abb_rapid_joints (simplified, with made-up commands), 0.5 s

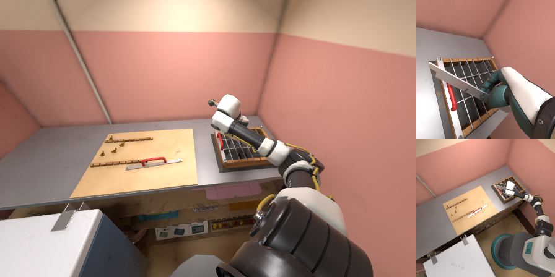R joints 9 65 105 27 -106 90, 389 -599 175, 2 -2 -100, 6 -100 2, 0, tips 14 39 124, 23 53 126, 6 54 125, -10 43 56, -22 42 51. Torso joints 358. Base. Head -45 38. Camera 66 -68 630, 53 -56 -64, -71 -70 2
MoveAbsJ [9.3,64.7,104.5,27.4,-106.2,90.0], v10, fine, tool0;
g_MoveTo 0.0;
Set_thumb [14.4,39.3,124.1];
Set_index [23.5,52.7,125.5];
Set_middle [6.4,53.8,125.2];
Set_ring [-10.0,43.0,55.5];
Set_little [-21.8,41.8,50.6];
Set_torso [357.6];
Set_base [0.0,0.0,0.0];
Set_head [-45.5,38.1];

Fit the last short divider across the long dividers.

MoveAbsJ [22.2,56.6,85.7,12.6,-111.6,89.5], v200, fine, tool0;
Set_thumb [15.0,47.5,121.3];
Set_index [22.5,48.9,124.3];
Set_middle [6.0,50.7,123.6];
Set_ring [-10.1,43.2,55.3];
Set_little [-21.1,40.9,51.2];
Set_base [-0.1,0.0,0.0];
